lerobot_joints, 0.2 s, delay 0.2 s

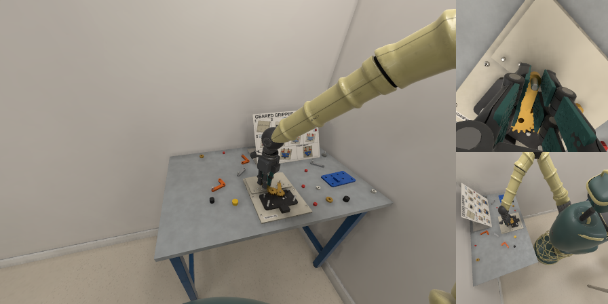R joints 143 19 23 118 135 41 6, 647 -147 63, 0 1 -100, 64 -77 0, 16. Torso joints 560. Base. Camera 139 3 577, 82 3 -57, 4 -100 0
{"j1.pos": 143.3, "j2.pos": 18.8, "j3.pos": 23.4, "j4.pos": 117.6, "j5.pos": 134.8, "j6.pos": 41.2, "j7.pos": 6.3, "grip.pos": 14, "t1.pos": 560.4, "forward.pos": 0.0, "left.pos": 0.0, "turn_left.pos": 0.0}

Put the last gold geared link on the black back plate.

{"j1.pos": 142.3, "j2.pos": 18.4, "j3.pos": 23.0, "j4.pos": 117.6, "j5.pos": 134.0, "j6.pos": 40.1, "j7.pos": 6.7, "grip.pos": 0, "t1.pos": 560.4, "forward.pos": 0.1, "left.pos": 0.0, "turn_left.pos": 0.0}
